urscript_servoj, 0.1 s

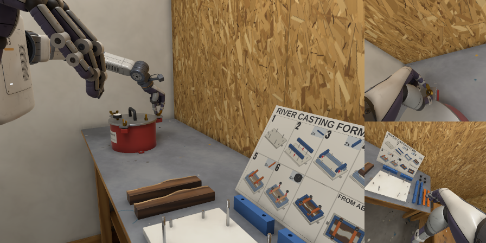R joints -37 71 81 123 89 -98 14, 343 -480 412, 0 0 -100, 100 0 0, 96, tips 15 -12 123, 21 106 124, 4 106 125, -13 107 122, -28 104 102. L joints 83 83 -100 95 50 -60 78, 508 585 157, -1 0 -100, -65 -76 0, 12, tips 16 -28 125, 15 -66 126, 7 -43 74, -10 -40 66, -22 -39 60. Torso joints 760. Camera 457 -822 450, 11 96 -24, 99 -12 -2
servoj([-0.6483, 1.2332, 1.4142, 2.1451, 1.5522, -1.7077, 0.2429]) # right
rq_move(0) # right
set_thumb([0.015, -0.012, 0.123]) # right
set_index([0.021, 0.106, 0.124]) # right
set_middle([0.004, 0.106, 0.125]) # right
set_ring([-0.013, 0.107, 0.122]) # right
set_little([-0.028, 0.104, 0.102]) # right
servoj([1.4399, 1.4487, -1.7501, 1.6558, 0.8647, -1.0433, 1.3565]) # left
rq_move(224) # left
set_thumb([0.016, -0.028, 0.125]) # left
set_index([0.015, -0.066, 0.126]) # left
set_middle([0.007, -0.043, 0.074]) # left
set_ring([-0.010, -0.040, 0.066]) # left
set_little([-0.022, -0.039, 0.060]) # left
set_torso([0.760])

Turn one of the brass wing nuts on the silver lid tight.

servoj([-0.6486, 1.2343, 1.4135, 2.1449, 1.5515, -1.7073, 0.2434]) # right
servoj([1.4179, 1.5241, -1.7387, 1.6196, 1.0675, -0.7421, 0.8196]) # left
rq_move(226) # left
set_thumb([0.015, -0.028, 0.125]) # left
set_index([0.015, -0.065, 0.126]) # left
set_little([-0.021, -0.039, 0.060]) # left
